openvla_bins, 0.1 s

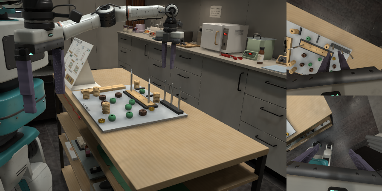R -237 5 643, -3 95 32, -18 31 -93, 128. L 121 -147 1292, -3 95 32, 86 19 -47, 30. Base. Camera 493, 3 -95 -32

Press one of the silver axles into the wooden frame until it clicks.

128 128 128 128 128 128 255 128 128 128 128 128 128 60 128 128 128
